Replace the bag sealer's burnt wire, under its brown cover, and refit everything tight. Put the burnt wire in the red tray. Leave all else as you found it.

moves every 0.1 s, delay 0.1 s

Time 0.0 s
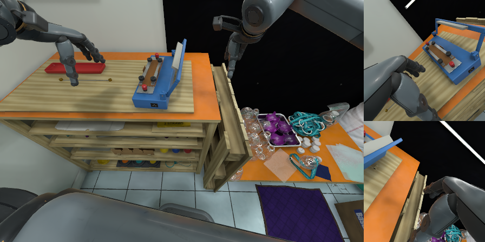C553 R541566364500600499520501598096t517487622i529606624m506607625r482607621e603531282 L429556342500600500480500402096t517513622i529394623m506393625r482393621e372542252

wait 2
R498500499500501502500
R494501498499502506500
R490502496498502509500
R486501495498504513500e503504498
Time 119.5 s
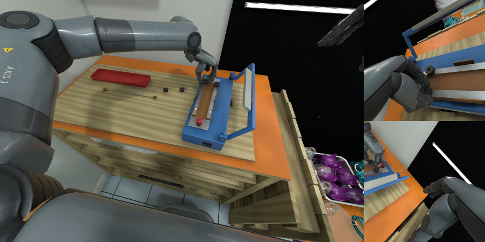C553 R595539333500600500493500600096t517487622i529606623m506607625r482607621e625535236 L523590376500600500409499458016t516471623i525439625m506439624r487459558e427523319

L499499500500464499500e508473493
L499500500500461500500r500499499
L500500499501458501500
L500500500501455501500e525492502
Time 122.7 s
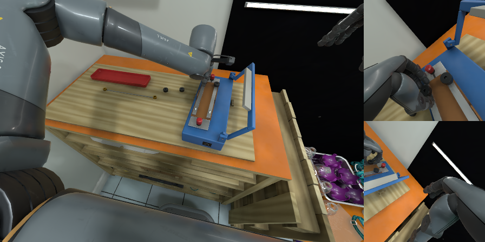C553 R595539333500600500493500600096t517487622i529606623m506607625r482607621e625535235 L523590376500600500465500406028t516475624i525431625m506432624r487460564e434514317

L500499501499539499500
L500498501500535499500r500500501
L499500501500534500500e489532509
L499501501500536500500e492548513
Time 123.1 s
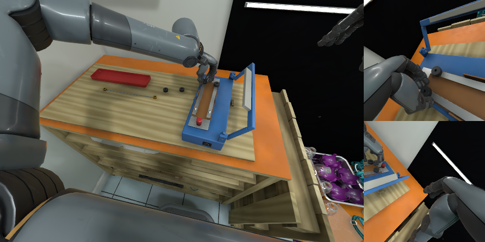C553 R595539333500600500493500600096t517487622i529606623m506607625r482607621e625535235 L523590376500600500414500448028t516475624i525431625m506432624r487460566e427521319

L498501501500540500500e501554513
L498500501500544500500e515551512
L499500501500548500500
L500500500500549500500
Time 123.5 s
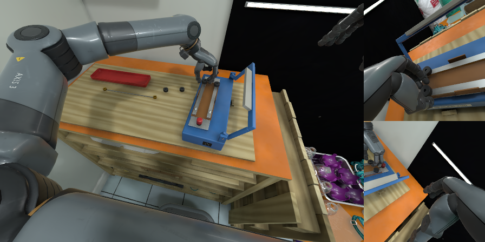C553 R595539333500600500493500600096t517487622i529606623m506607625r482607621e625535235 L522590376500600500400500508028t516475624i525431625m506432624r487460566e434541324

L501500499500541500500
L501500499500530501500
L500499499501515501500
hold
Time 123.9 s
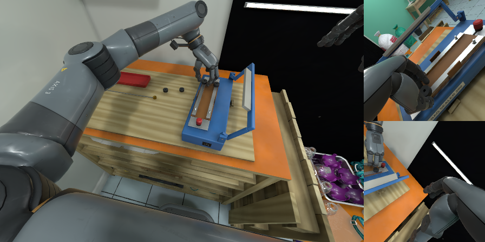C553 R595539333500600500493500600096t517487622i529606623m506607625r482607621e625535235 L522591376501600499418501558028t516475624i525431625m506432624r487460566e449544325

hold
hold
Lt500496500i500505500m500504500
Lt500495500i499506500m500505500
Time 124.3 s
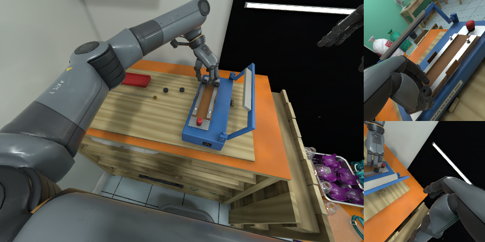C553 R595539333500600500493500600096t517487622i529606623m506607625r482607621e625535235 L522590376501600500419501559028t516475624i525431625m506432624r487460566e450544325

Lt500495500i499507500m500505500
L500500500t500496500i499507499m500505500
Lt501499500i500503499m500501500
Lt501491497i500505498m500503498r500500499
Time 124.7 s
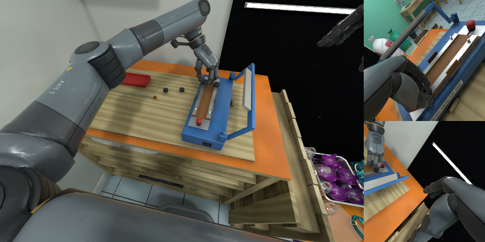C553 R595539333500600500493500600096t517487622i529606623m506607625r482607621e625535235 L522590376501600500419500559019t517472624i525438625m506437625r487460566e450544325

Lt502483495i499508497m500506497r500500497
Lt502480493i499510496m500508496
L500499500500497500500t502481494i499510497r500500497
L500499500500486500500i499511497m500508497r500500497
L501499500500473500500r500500497e465495500
